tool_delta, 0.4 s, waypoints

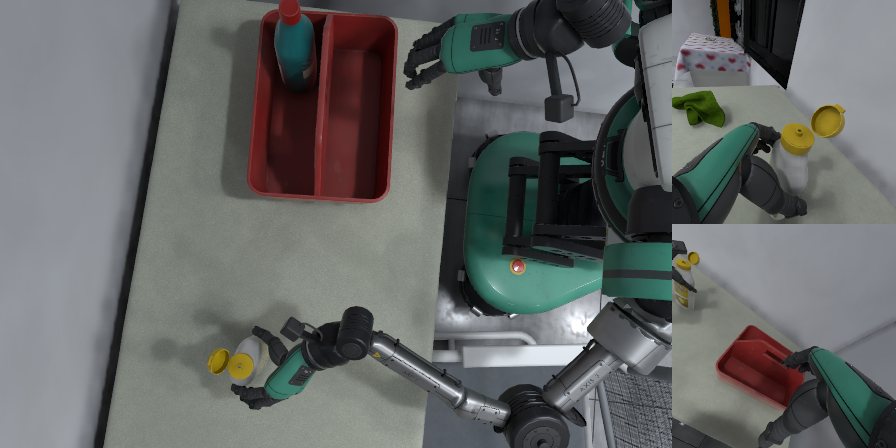R 164 738 298, 0 100 0, -99 0 12, 96, tips 15 -12 123, 21 106 124, 4 106 125, -13 107 122, -28 104 102. L -148 964 -103, -69 69 22, 30 0 95, 85, tips 15 3 124, 21 -96 126, 4 -97 125, -12 -98 122, -28 -99 105. Camera 1098, 0 99 14, 100 0 0

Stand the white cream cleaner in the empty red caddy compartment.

R500500500t518509502i501507497m500503500r500501500 L500500500500500500488t500493500i500503500m500508500r500508500l500503502
